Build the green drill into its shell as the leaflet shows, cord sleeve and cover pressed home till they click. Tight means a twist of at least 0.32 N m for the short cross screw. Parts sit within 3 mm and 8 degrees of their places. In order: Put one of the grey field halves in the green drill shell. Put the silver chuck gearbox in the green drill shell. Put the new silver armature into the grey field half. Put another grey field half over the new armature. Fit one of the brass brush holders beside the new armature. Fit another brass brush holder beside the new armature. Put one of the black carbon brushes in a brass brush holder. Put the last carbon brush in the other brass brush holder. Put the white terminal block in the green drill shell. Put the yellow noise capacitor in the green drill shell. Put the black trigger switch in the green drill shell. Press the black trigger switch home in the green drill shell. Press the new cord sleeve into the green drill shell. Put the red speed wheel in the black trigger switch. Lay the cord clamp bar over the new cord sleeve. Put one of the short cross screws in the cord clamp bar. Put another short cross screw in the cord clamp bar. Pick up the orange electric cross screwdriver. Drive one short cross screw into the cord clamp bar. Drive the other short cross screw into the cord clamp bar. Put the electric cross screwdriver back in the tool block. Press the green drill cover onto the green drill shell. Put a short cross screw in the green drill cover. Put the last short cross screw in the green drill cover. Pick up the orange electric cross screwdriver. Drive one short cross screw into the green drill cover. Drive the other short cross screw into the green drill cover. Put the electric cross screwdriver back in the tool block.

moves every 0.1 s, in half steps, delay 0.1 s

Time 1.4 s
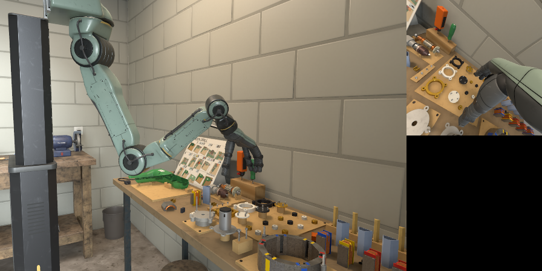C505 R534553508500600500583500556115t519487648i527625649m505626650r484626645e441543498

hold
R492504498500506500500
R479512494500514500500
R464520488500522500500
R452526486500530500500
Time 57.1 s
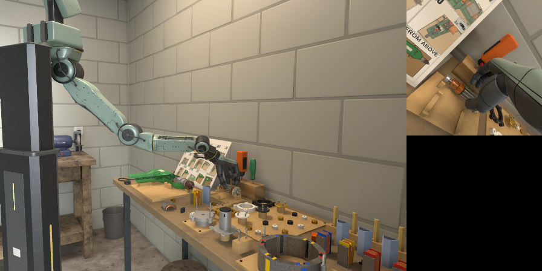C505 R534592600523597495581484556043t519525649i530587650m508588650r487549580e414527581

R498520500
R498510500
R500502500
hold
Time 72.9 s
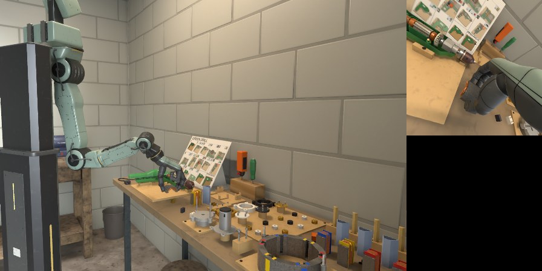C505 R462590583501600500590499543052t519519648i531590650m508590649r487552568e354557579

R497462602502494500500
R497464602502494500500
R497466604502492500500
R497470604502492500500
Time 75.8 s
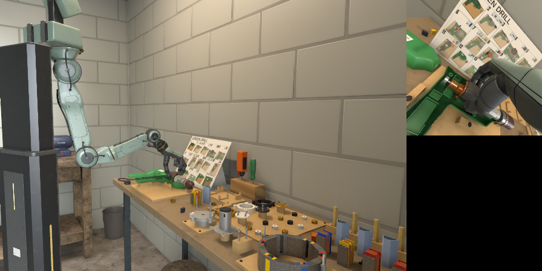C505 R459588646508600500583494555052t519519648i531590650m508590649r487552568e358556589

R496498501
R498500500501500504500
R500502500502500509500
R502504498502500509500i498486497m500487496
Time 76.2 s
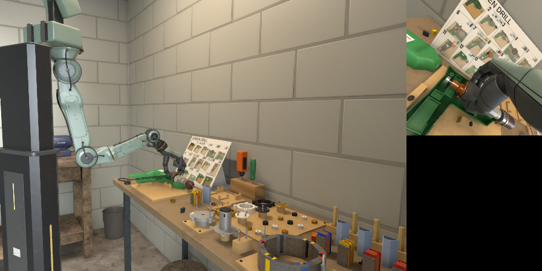C505 R459588646507600500583494555052t519519648i531590650m508590649r487552568e358556589

R502504498502500509500
R500504500
R502504500
R502502500500500502500
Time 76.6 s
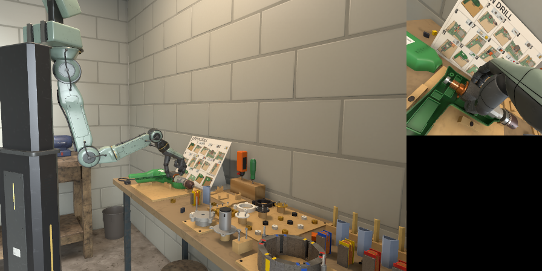C505 R459589646502600502583498555052t519519648i530589650m508590649r487552568e360555590

hold
R500502500
hold
hold
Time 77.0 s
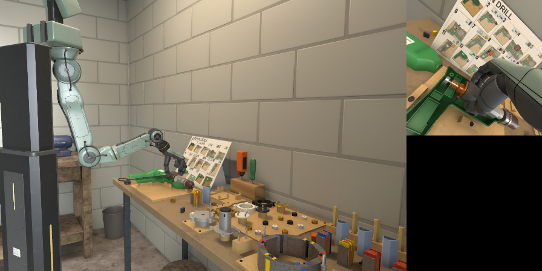C505 R459589646501600502583498555052t519519648i530589650m508590649r487552568e361555590

R500498500
R500494500
R500492500
R500490500
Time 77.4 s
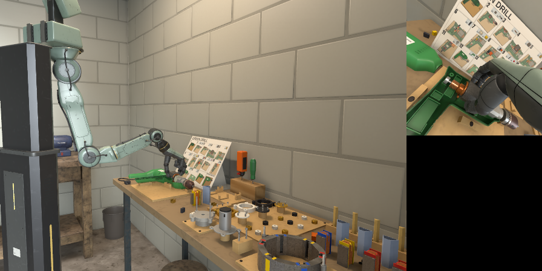C505 R459589646501600502583498555052t519519648i530589650m508590649r487552568e361555590

R500490500
hold
hold
hold
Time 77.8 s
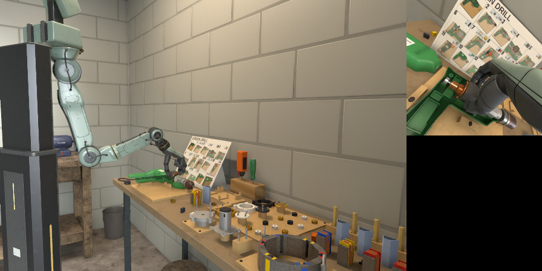C505 R459587646501600502583499555052t519519648i530589650m508590649r487552568e361555590

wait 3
R500496500499500496500
R500494500498500491500
R498494502496500491500
R498496502496500491500
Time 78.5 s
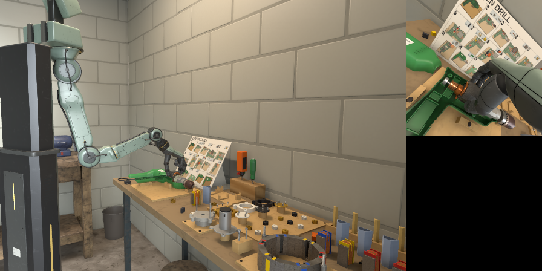C505 R459587646504600501583496555052t519519648i530589650m508590649r487552568e360555590

R500500500
R500506500
R500506500
R500504500
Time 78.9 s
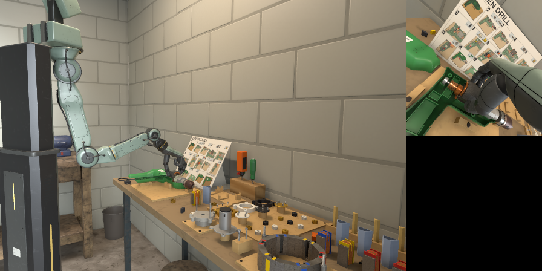C505 R460587646508600499583494555052t519519648i530589650m508590649r487552568e358556590

R498502500
R494500501
R494500501
R496500501
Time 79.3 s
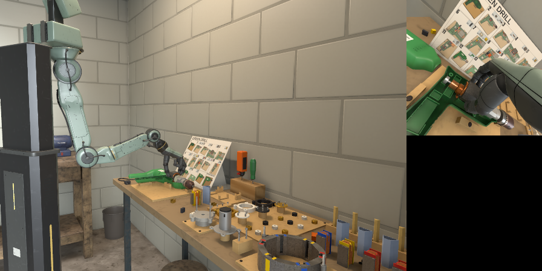C505 R459588646508600499583494555052t519519648i530589650m508590649r487552568e358556589

R498500500501500504500
R500502500502500509500
R502504498502500509500
R502504498502500509500
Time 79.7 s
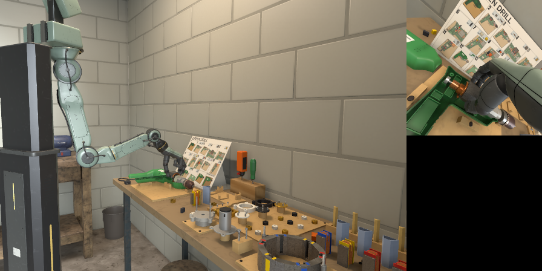C505 R459588646505600500583496555052t519519648i530589650m508590649r487552568e359556590

R502504500
hold
R502502500
hold
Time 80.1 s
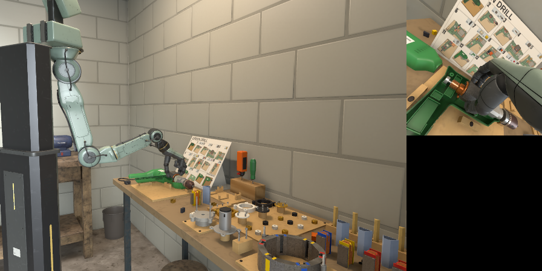C505 R459589646501600501583498555052t519519648i530589649m508590649r487552568e361555590

R500502500
hold
hold
R500498500
R500494500
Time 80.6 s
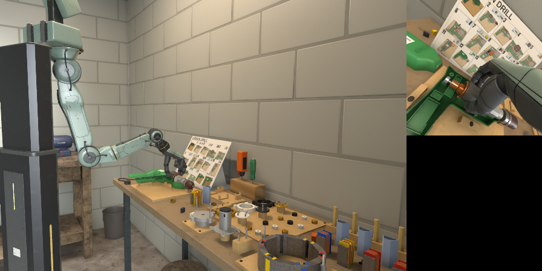C505 R459589646501600501583498555052t519519648i530589649m508590649r487552568e361555590

R502492500
R502490500
R500490500
hold
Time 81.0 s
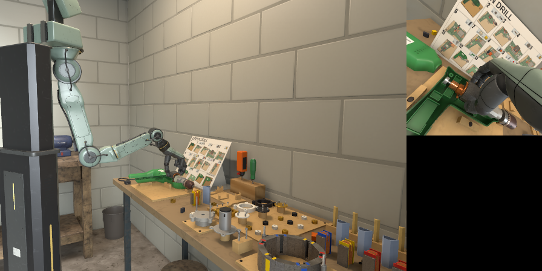C505 R459588646501600501583499555052t519519648i530589650m508590649r487552568e361555590

hold
hold
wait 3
R500502500
R500506500
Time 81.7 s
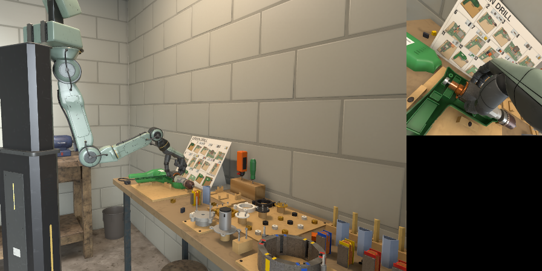C505 R459587646501600501583499555052t519519648i530589650m508590649r487552568e361555590

R500508500
R500506500
R498504500
hold
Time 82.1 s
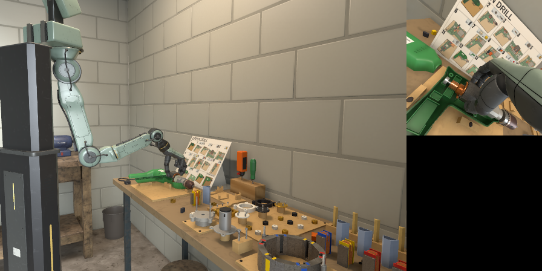C505 R460589646501600501583498555052t519518648i530589650m508589649r487552568e361555590

hold
hold
hold
hold
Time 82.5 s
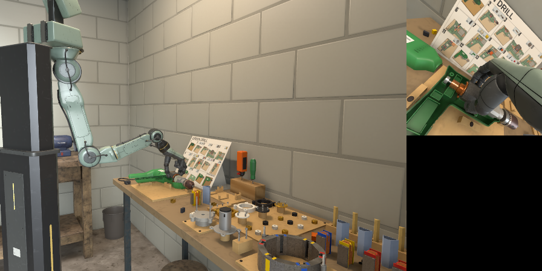C505 R459589646501600501583499555052t519519648i530589650m508589649r487552568e361555590

R500500500
hold
hold
hold
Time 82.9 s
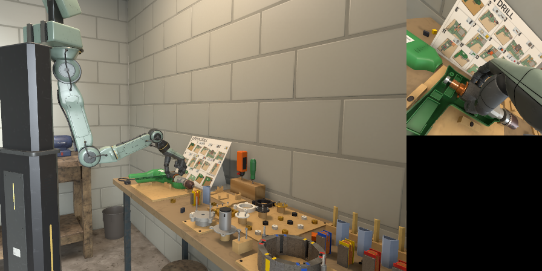C505 R459590646501600501583499555052t519519648i530589650m508589649r487552568e361555590

hold
R500500500t501514498i499494499m500494498
R500500500t500499500i500499500m500499500
Ri500501500m500501500
hold
Rt500501500i500501500m500501500
